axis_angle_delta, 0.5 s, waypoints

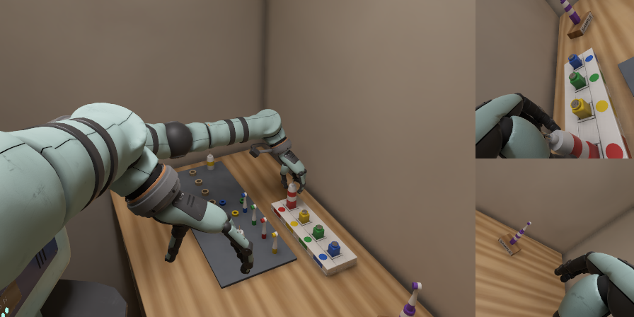R 341 33 1205, 0 0 -100, 100 0 0, 81, tips 13 -10 103, 18 89 104, 3 90 105. L 482 601 901, 0 0 -100, -88 47 0, 19, tips 14 -17 104, 13 -60 105, 6 -37 57. Base. Camera 423 -310 1586, -9 84 -54, 99 10 -2

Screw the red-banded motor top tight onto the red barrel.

right position: 0.1 0.0 0.0
left position: 0.1 0.1 -0.1; rotation: 0.01 0.00 1.00 31.3; gripper: 2.1; thumb: -0.1 0.1 0.0; index: 0.0 -0.2 0.0; middle: 0.0 0.1 0.5
